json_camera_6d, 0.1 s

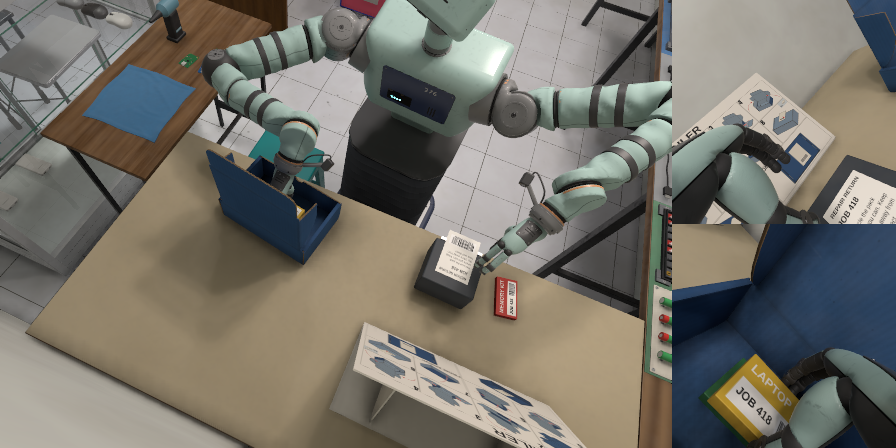R -134 -35 983, -9 47 88, -53 72 -44, 53, tips 13 4 105, 17 69 105, 3 70 105. L 306 67 829, -37 50 78, 64 -47 61, 53, tips 13 -7 104, 18 -72 106, 3 -72 105. Base. Camera 905, 9 -46 -88
{"right": {"position": [-0.134, -0.035, 0.983], "rotation": [0.840, 0.510, -0.184, -0.535, 0.723, -0.438], "gripper": 0.053, "thumb": [0.013, 0.004, 0.105], "index": [0.017, 0.069, 0.105], "middle": [0.003, 0.070, 0.105]}, "left": {"position": [0.306, 0.067, 0.829], "rotation": [-0.675, -0.724, 0.144, 0.637, -0.473, 0.608], "gripper": 0.053, "thumb": [0.013, -0.007, 0.104], "index": [0.018, -0.072, 0.106], "middle": [0.003, -0.072, 0.105]}, "base": [0.000, 0.000, 0.000]}

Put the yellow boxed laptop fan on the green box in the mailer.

{"right": {"position": [-0.135, -0.030, 0.991], "rotation": [0.840, 0.509, -0.186, -0.535, 0.722, -0.439], "gripper": 0.039, "thumb": [0.013, 0.015, 0.105], "index": [0.018, 0.061, 0.105], "middle": [0.003, 0.067, 0.104]}, "left": {"position": [0.306, 0.067, 0.830], "rotation": [-0.675, -0.724, 0.144, 0.638, -0.473, 0.608], "gripper": 0.052, "thumb": [0.012, -0.007, 0.104], "index": [0.018, -0.073, 0.105], "middle": [0.003, -0.072, 0.105]}, "base": [0.000, 0.000, 0.000]}
